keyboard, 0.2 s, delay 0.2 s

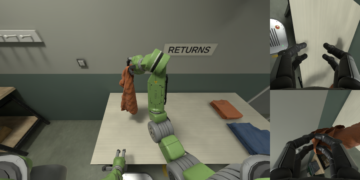R -21 268 499, -40 47 79, 20 88 -42, 0, tips 19 -8 144, 18 6 144, -18 8 144, -18 -8 145. L -91 765 138, 1 83 56, 0 -56 83, 45, tips 19 30 147, 18 -31 147, -18 -30 147, -18 31 147. Base. Head 0 43. Camera 891, 0 68 73, 100 0 0

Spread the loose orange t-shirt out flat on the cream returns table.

R> a2 f4 s3 q2
